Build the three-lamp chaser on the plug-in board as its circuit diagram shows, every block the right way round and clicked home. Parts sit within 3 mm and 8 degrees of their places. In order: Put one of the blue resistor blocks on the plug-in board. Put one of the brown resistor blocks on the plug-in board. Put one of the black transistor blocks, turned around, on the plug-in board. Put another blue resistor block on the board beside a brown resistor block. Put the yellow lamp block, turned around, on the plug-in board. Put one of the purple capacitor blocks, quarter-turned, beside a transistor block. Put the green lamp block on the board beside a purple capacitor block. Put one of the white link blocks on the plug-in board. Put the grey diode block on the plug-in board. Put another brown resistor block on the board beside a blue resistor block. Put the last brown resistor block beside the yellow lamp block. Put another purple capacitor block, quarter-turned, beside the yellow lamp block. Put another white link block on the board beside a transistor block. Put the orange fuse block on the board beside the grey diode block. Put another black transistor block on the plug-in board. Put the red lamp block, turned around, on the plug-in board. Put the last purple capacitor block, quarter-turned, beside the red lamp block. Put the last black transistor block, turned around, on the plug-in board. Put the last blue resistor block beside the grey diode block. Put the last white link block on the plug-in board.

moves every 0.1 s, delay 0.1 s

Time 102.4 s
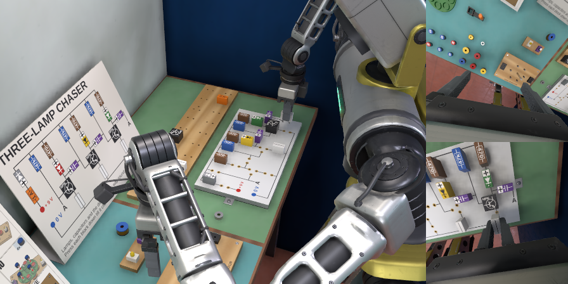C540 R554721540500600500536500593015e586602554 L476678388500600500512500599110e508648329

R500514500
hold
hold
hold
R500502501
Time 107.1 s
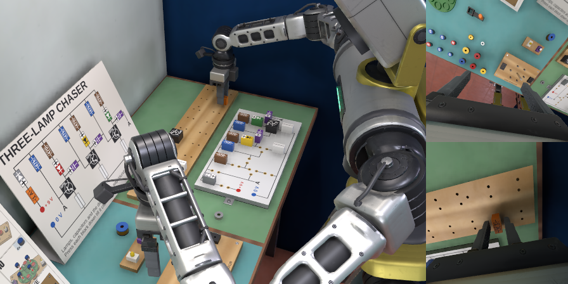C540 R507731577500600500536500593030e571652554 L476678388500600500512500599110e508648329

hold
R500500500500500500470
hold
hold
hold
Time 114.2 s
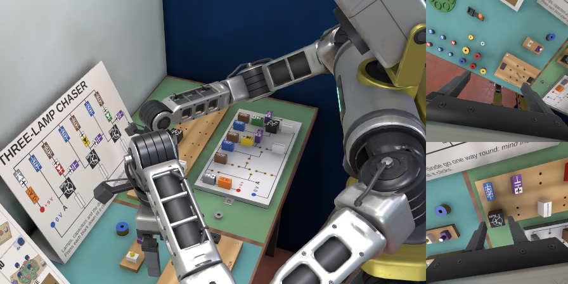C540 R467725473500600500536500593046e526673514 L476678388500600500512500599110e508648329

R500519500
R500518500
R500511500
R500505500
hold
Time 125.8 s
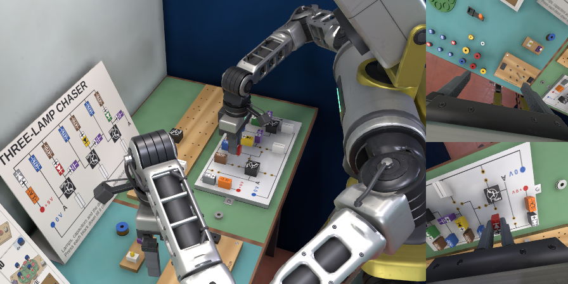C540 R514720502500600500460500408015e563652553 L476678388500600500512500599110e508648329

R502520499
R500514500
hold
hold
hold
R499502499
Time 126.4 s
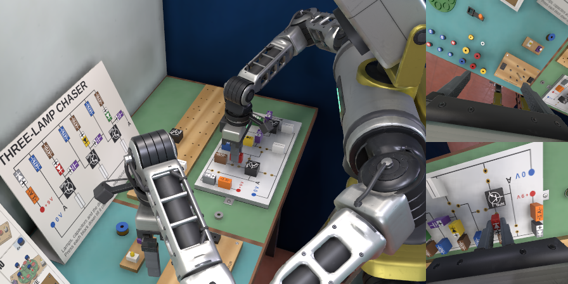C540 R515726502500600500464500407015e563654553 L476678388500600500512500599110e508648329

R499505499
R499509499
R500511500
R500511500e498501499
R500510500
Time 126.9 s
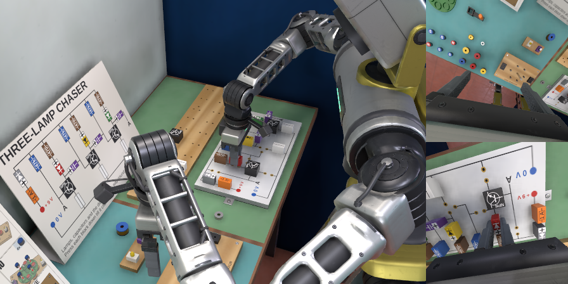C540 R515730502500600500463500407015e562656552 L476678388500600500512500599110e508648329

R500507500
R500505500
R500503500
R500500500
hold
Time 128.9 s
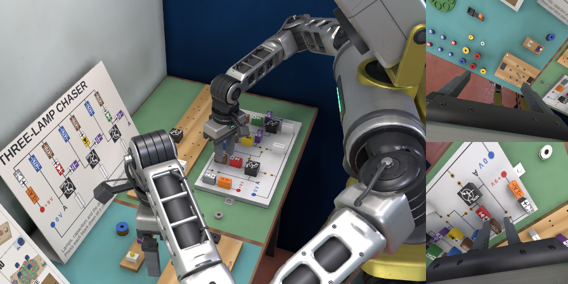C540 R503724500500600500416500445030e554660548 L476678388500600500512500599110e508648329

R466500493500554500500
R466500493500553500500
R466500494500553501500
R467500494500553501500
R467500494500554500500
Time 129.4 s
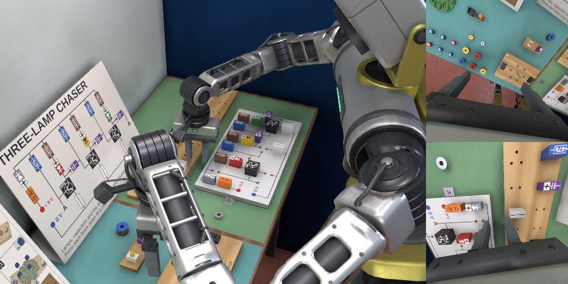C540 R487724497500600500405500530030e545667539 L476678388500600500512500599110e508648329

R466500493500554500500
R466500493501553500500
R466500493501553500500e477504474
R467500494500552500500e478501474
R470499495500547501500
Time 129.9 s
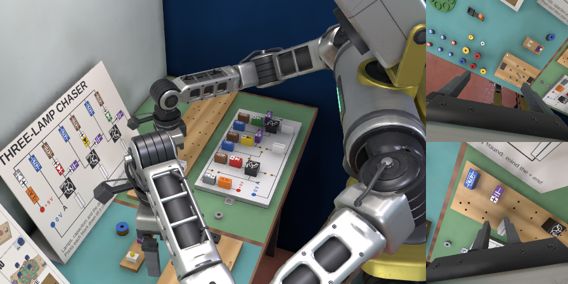C540 R467724493501600500482500598030e531672523 L476678388500600500512500599110e508648329

R476500495500539501500
R483502496500528501500
R489503498500518500500
R494502500500508500500
R498501500
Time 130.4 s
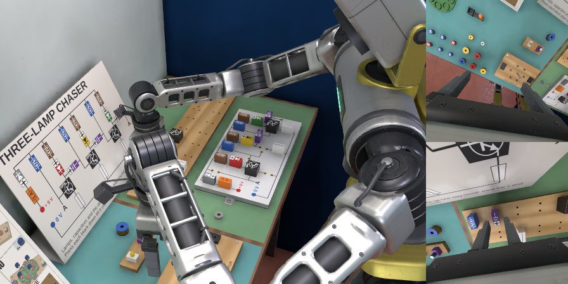C540 R457725492501600500536500593030e525671515 L476678388500600500512500599110e508648329

hold
hold
R500510500
R500518500
R500518500
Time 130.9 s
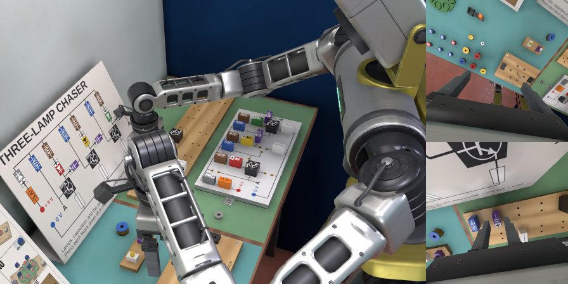C540 R457728492500600500536500593030e525672514 L476678388500600500512500599110e508648329

R500511500
R500505500
hold
hold
R500500500500501500470
hold
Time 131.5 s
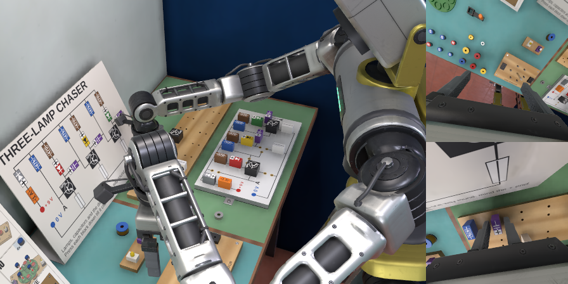C540 R457732492500600500536500593030e526673513 L476678388500600500512500599110e508648329

hold
hold
hold
hold
hold
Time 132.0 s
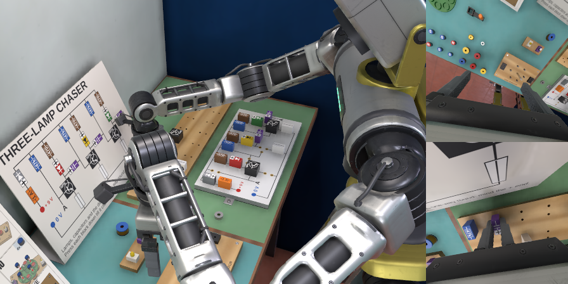C540 R457732492500600500537500593015e526673513 L476678388500600500512500599110e508648329

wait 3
R500493500
R500485500
R500479500
R501477500
R508477502500505500500
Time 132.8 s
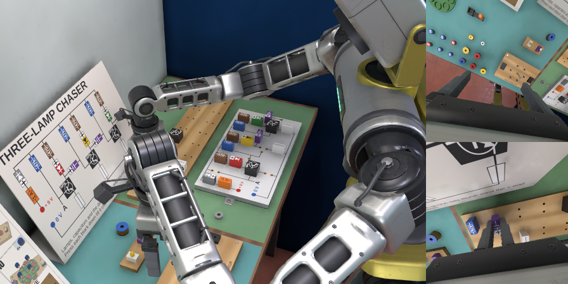C540 R457725492500600500537500593015e525672515 L476678388500600500512500599110e508648329

R517481504500511500500
R531490508500520500500
R542497511500529499500e532514524
R553501513500536499500
R560501515500540499500e549512530
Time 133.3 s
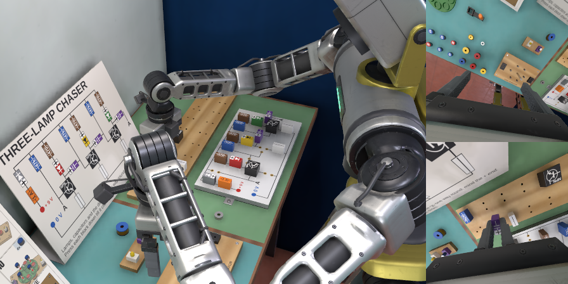C540 R472719495499600500566500575015e539677526 L476678388500600500512500599110e508648329

R563501516500542499500e552501535
R563501516500543499500e552492537
R564501515500543499500e555490531
R563501515499542499500e557489525
R556500514499538499500
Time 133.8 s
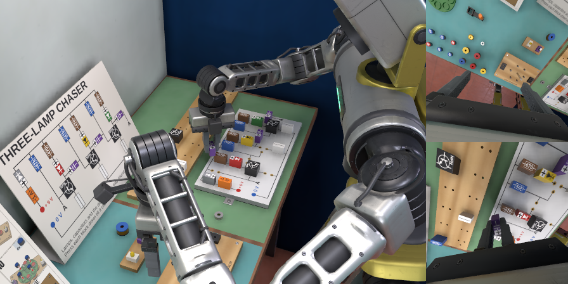C540 R502719502499600500599500516015e562676539 L476678388500600500512500599110e508648329

R546501511500532499500
R533505508500523499500
R521511505500514500500
R510517503500507500500e515503496
R503520501
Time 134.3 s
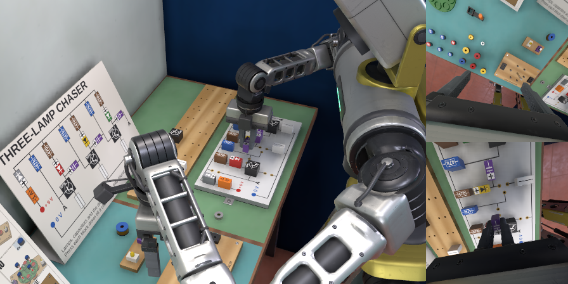C540 R523721507500600500594500466015e584669546 L476678388500600500512500599110e508648329

R500514500
R500505500
hold
hold
R500503499
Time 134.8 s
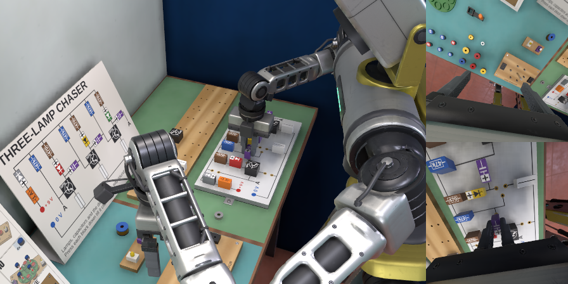C540 R524726507500600500593500464015e586671544 L476678388500600500512500599110e508648329

R500506499
R500508499
R500510500
R500511500
R500510500
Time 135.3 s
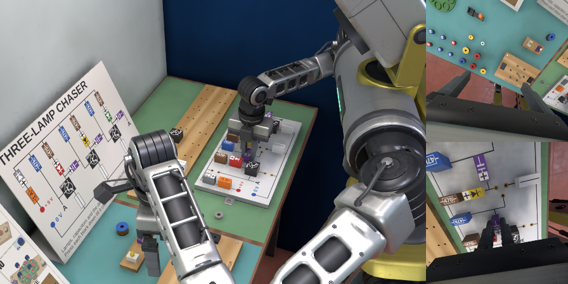C540 R524730507500600500593500464015e586672543 L476678388500600500512500599110e508648329

R500507500
R500505500
R500503500
R500500500
R500499500
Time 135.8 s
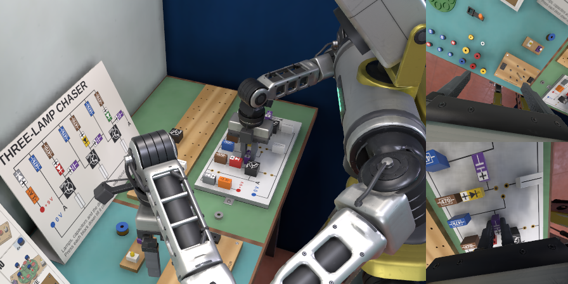C540 R524731507500600500593500464015e587673543 L476678388500600500512500599110e508648329

hold
hold
R500499500500500500515
hold
hold
hold
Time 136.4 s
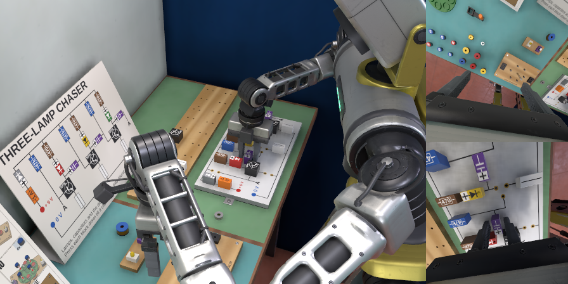C540 R524731507500600500593500464030e587673543 L476678388500600500512500599110e508648329

R500494500
R500484500
R496481502500496500500
R489486505500490500500
R477493510500481500516
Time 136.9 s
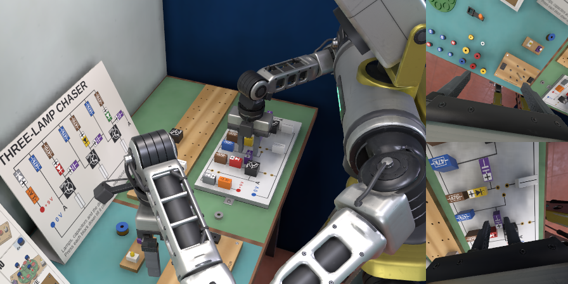C540 R523725507500600500595500468030e586671544 L476678388500600500512500599110e508648329

R464497516500470500500
R453499521500460500500
R444500524500452500500
R440500526500448500500
R438500527500446500500
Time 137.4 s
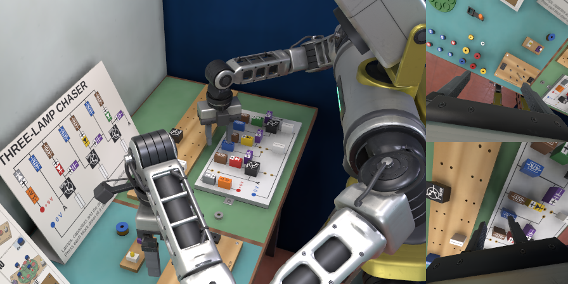C540 R500724518500600500594500534046e570671545 L476678388500600500512500599110e508648329

R443500525500450501500
R450500522500456501500
R462501517501466501500
R474503512501477501500
R486504507500487501500
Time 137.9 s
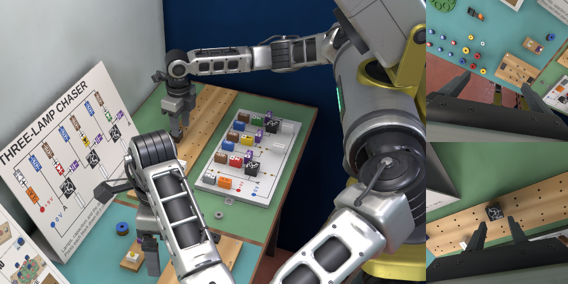C540 R475724530501600500544500590046e547668539 L476678388500600500512500599110e508648329

R494502503500494501500
hold
hold
hold
R500510500
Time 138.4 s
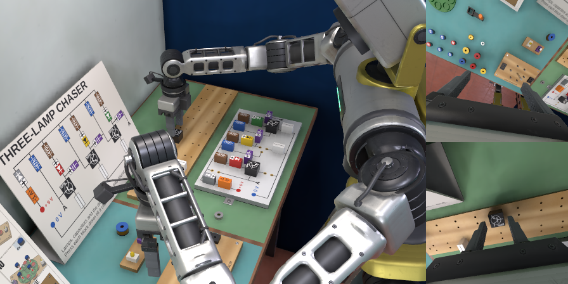C540 R472725531500600500536500593046e544667538 L476678388500600500512500599110e508648329

R500519500
R500518499
R499511500
R500505500
hold
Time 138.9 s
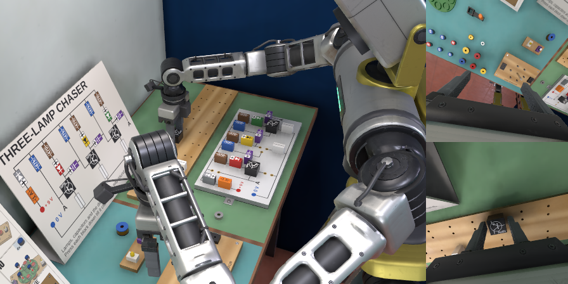C540 R472732531500600500536500593046e544670536 L476678388500600500512500599110e508648329

R500500500
R500500500500500500460
R500500500500500500460
R500500500500500500460
hold
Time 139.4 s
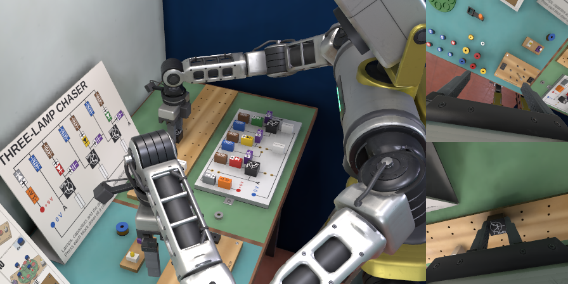C540 R472732531500600500536500593033e544670536 L476678388500600500512500599110e508648329

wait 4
R500493500
R500485500
R500479500
R501477499500499499500
R505478499500494499500
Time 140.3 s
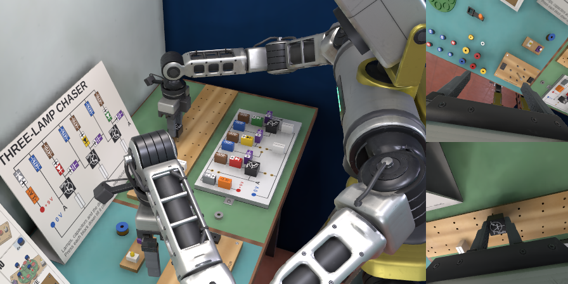C540 R472725531500600500536500593033e544668537 L476678388500600500512500599110e508648329

R510481499500486500500
R518489497500474500500
R525496496500464500500
R531501495500456499500
R535501494500450499500
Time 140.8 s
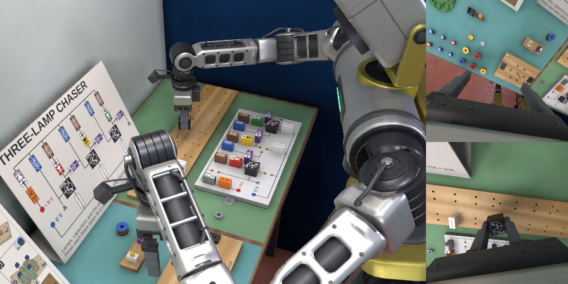C540 R481719529500600500493500600033e550664543 L476678388500600500512500599110e508648329

R537500493500447500500
R537500493500447500500
R537500494500447499500
R537500494500447499500
R537500494499447499500
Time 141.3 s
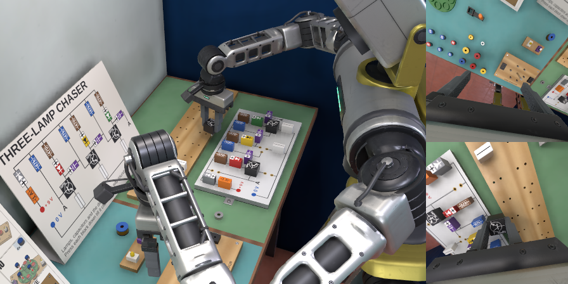C540 R500719525500600501414499551033e565656552 L476678388500600500512500599110e508648329

R537500493499447499500
R537500493500447500500
R537500494500446500500
R537500494500446500500
R536500494500448500500
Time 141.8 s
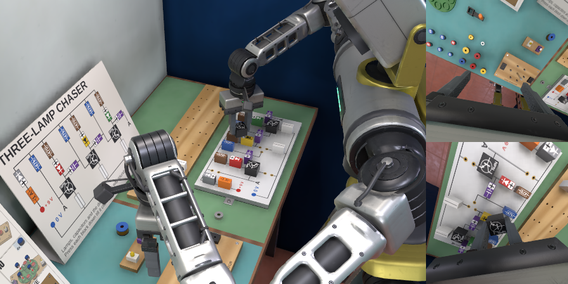C540 R522719521500600500415500448033e579638558 L476678388500600500512500599110e508648329

R533500494500454500500
R527501495500461499500
R519505497500472499500
R512510499500482500500
R506516499500491500500
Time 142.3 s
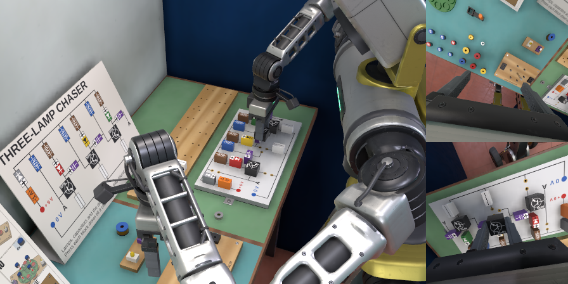C540 R534720519500600500460500409033e582629558 L476678388500600500512500599110e508648329

R502520499
R500514500
hold
hold
hold
R499502500
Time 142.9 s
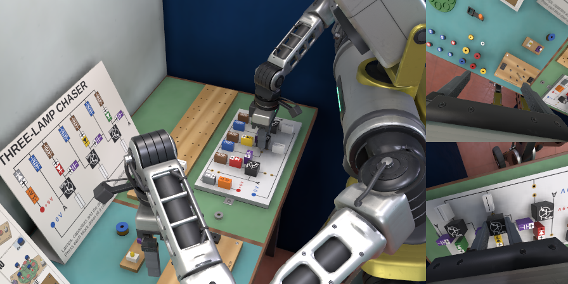C540 R535726519500600500464500407033e582633558 L476678388500600500512500599110e508648329

R499505500
R500509500
R500511500
R500511500
R500510500
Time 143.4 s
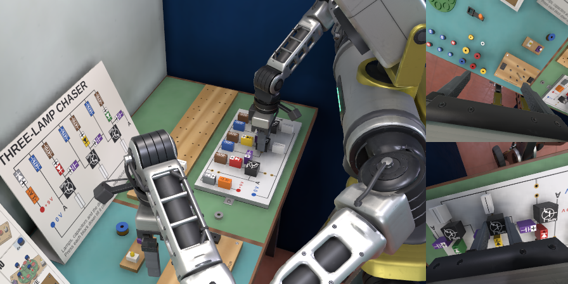C540 R535730519500600500464500407033e581637558 L476678388500600500512500599110e508648329

R500507500
hold
R500503500
R500500500
hold
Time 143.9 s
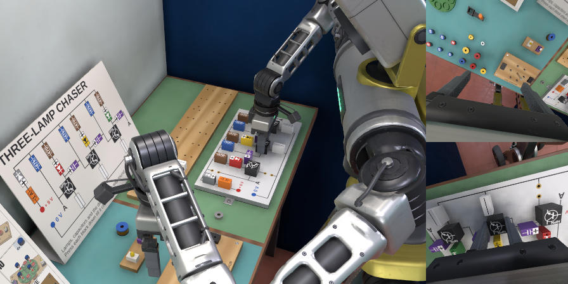C540 R535731519500600500464500407033e581637558 L476679388500600500512500599110e508648329

hold
R500499500500500500515
R500499500500500500513
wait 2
R500499500
R500490500
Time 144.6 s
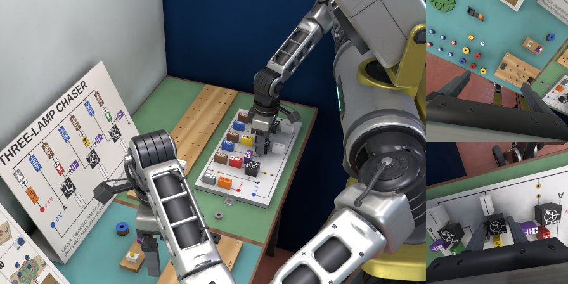C540 R535731519500600500464500407046e581637558 L476678388500600500512500599110e508648329

R499480499500501500500
R494481497500507500500
R486489494500514500484
R476496488500525500500
R467499484500536500500
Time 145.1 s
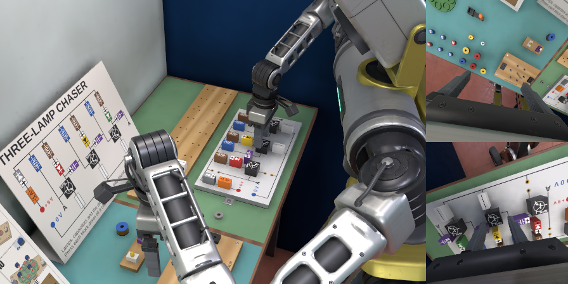C540 R531724517500600500451500413030e580639558 L476678388500600500512500599110e508648329

R460500479500545500500e474546489
R454500477500550500500
R451500476500553500500
R452501476500554501500
R452500475500553501500
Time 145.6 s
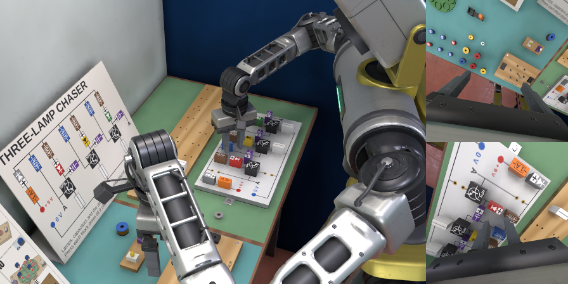C540 R508724506501600500402500482030e563663548 L476678388500600500512500599110e508648329

R452500475500553500500
R452500476500554500500
R452500476500554500500
R452500475500553500500
R451500475501553501500
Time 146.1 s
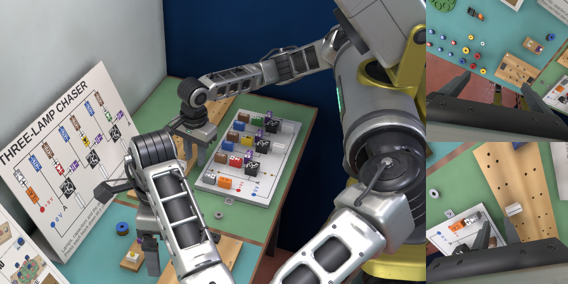C540 R482724493501600499430501572030e541677528 L476678388500600500512500599110e508648329

R452500476501553501500
R453499477500552501500
R458500479500547501500
R464501482500540501500
R474502488500528501500
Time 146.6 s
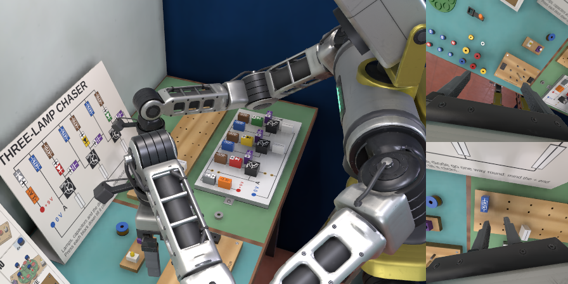C540 R460724482501600500507500600030e526677509 L476678388500600500512500599110e508648329

R483503494500518501500
R492503498500509501500
hold
hold
hold
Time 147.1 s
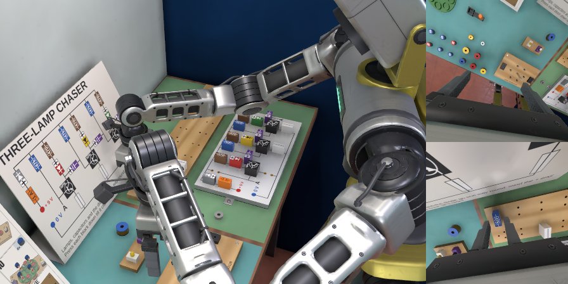C540 R452725478500600500537500593030e521674500 L476678388500600500512500599110e508648329

hold
R500510500
R500518500
R500518500
R499511500
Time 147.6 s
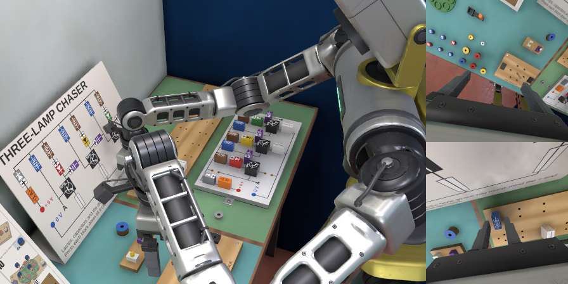C540 R452729479500600500536500593030e521674500 L476678388500600500512500599110e508648329

hold
hold
hold
R500500500500500500470
hold
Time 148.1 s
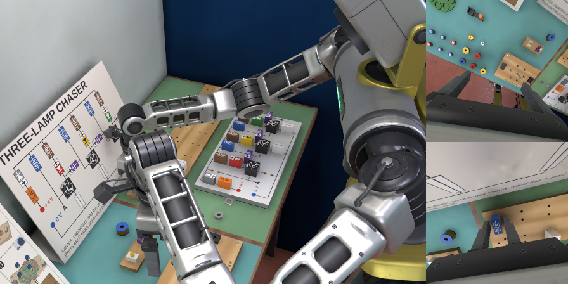C540 R452732479500600500536500593030e521675499 L476678388500600500512500599110e508648329

hold
hold
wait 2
R500493500
R500486500
R500479501
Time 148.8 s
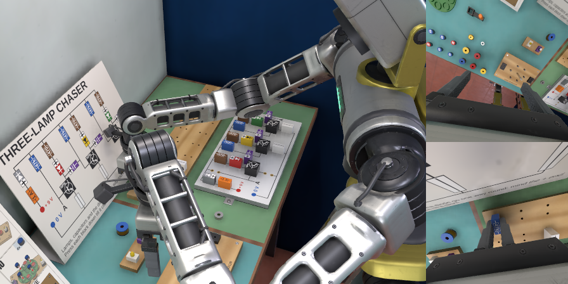C540 R452730479500600500536500593015e521675499 L476678388500600500512500599110e508648329

R501477501
R507478503
R515482506
R528490510
R539496514
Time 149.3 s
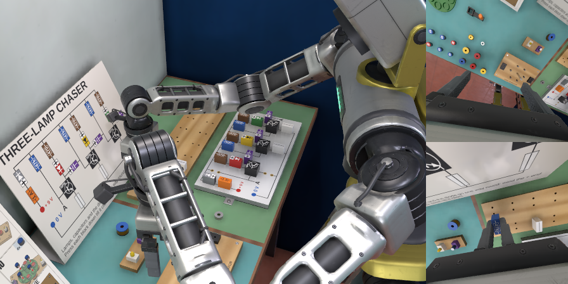C540 R458719481500600500536501593015e525677506 L476678388500600500512500599110e508648329

R549500518e537518534
R554501521e539508545
R557501522e539495554
R557501521500500499500e540487553
R552501518e538488541
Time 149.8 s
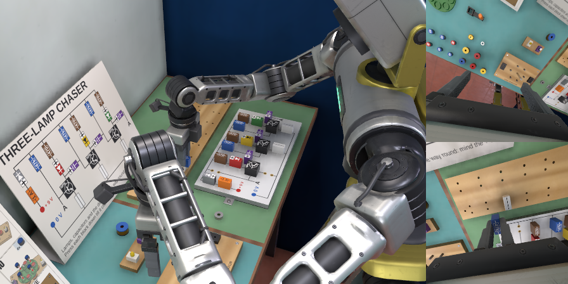C540 R486718491499600500536500593015e546679529 L476678388500600500512500599110e508648329

R544502515
R531506511
R519511507
R509516503
R503519501
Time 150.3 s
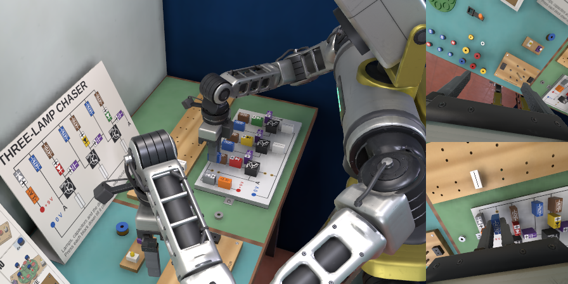C540 R501723496500600500536500593015e559677538 L476678388500600500512500599110e508648329

R500513500
R500505500
hold
R500500500
hold
R500503500
R500506500
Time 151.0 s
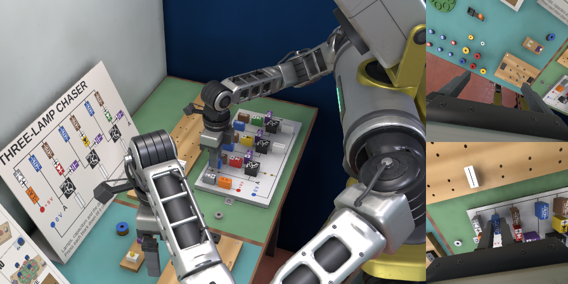C540 R501726496500600500536500593015e560678537 L476678388500600500512500599110e508648329

R500508500
R500510500
R500511500
R500511500
R500507500
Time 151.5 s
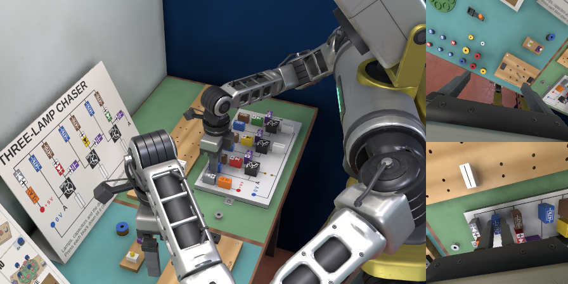C540 R501731496500600500536500593015e561679536 L476678388500600500512500599110e508648329

hold
R500503500
R500500500
R500499500
hold
